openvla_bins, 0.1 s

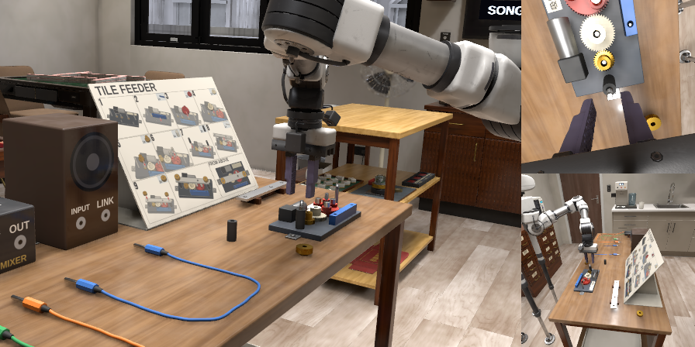R 76 31 1174, -5 98 21, 87 15 -47, 30. Base. Camera 373, 5 -97 -22

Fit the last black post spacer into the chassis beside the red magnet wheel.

113 129 122 128 128 128 70 128 128 128
